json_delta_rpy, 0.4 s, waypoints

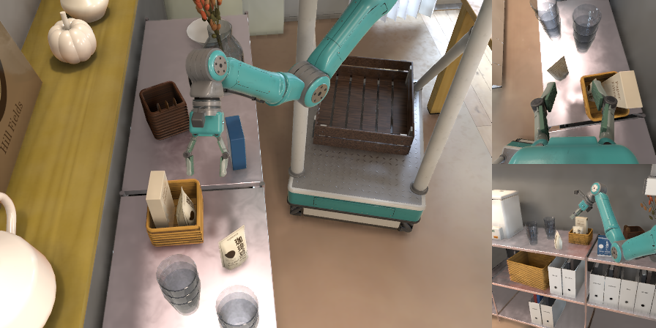R 977 -405 222, 67 9 -74, 14 -99 0, 62. Camera 1607 -147 1058, -61 -16 -77, -20 98 -4

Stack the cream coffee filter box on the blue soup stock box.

{"arm": {"position": {"x": -35.7, "y": -141.4, "z": -23.2}, "rotation": {"roll": 1.9, "pitch": -11.0, "yaw": 2.6}}}
